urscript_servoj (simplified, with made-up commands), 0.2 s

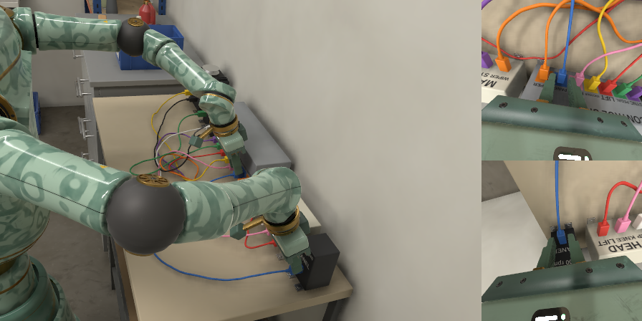R joints 107 52 -117 88 -115 61 -156, 606 -344 66, 37 0 -93, -1 100 0, 25. L joints 98 4 -104 68 -127 81 -134, 606 -2 67, 33 -1 -94, 0 100 -1, 25. Torso joints 308. Base. Camera 210 -870 705, 36 76 -54, 93 -35 12
right: servoj([1.8620, 0.9041, -2.0400, 1.5316, -2.0103, 1.0716, -2.7286])
right: rq_move(197)
left: servoj([1.7069, 0.0767, -1.8156, 1.1930, -2.2141, 1.4163, -2.3391])
left: rq_move(197)
set_torso([0.308])
set_base([0.000, 0.000, 0.0000])

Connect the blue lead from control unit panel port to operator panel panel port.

right: servoj([1.9176, 0.9408, -2.0450, 1.5994, -2.0227, 1.1238, -2.7283])
left: servoj([1.7762, 0.1454, -1.8118, 1.3397, -2.2078, 1.4678, -2.2981])
set_base([0.000, 0.000, 0.0003])
